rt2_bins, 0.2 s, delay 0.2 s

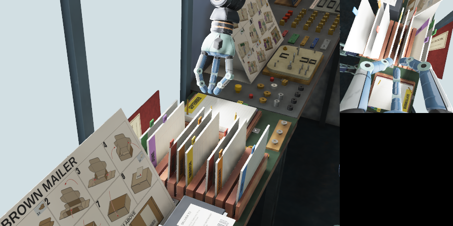R 403 229 224, -20 48 -86, 98 8 -18, 19, tips 0 -18 146, 15 8 146, -15 9 146. Base. Camera -257 1131 894, 55 -62 -56, -74 -67 0

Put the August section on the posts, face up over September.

0 122 150 114 119 115 141 221 128 128 128 128 128 128 128 128 128 128 128 128
